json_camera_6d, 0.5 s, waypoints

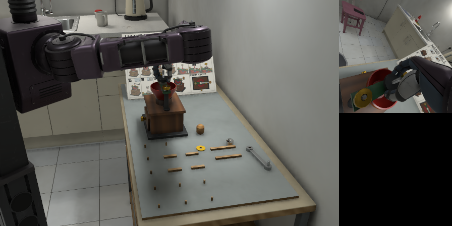R -22 -129 1205, 0 89 45, -71 -32 63, 38, tips 13 14 105, 20 64 105, 5 64 105, -8 34 55, -18 32 50. Base. Camera 656, 0 -89 -46
{"arm": {"position": [-0.022, -0.129, 1.205], "rotation": [-0.702, 0.326, -0.633, -0.712, -0.317, 0.626], "gripper": 0.038, "thumb": [0.013, 0.014, 0.105], "index": [0.020, 0.064, 0.105], "middle": [0.005, 0.064, 0.105], "ring": [-0.008, 0.034, 0.055], "little": [-0.018, 0.032, 0.050]}, "base": [0.000, 0.000, 0.000]}

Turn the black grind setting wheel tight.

{"arm": {"position": [-0.022, -0.129, 1.205], "rotation": [-0.940, 0.161, -0.301, -0.341, -0.427, 0.837], "gripper": 0.021, "thumb": [0.014, 0.025, 0.103], "index": [0.019, 0.058, 0.105], "middle": [0.005, 0.059, 0.104], "ring": [-0.008, 0.034, 0.052], "little": [-0.017, 0.032, 0.048]}, "base": [0.000, 0.000, 0.000]}
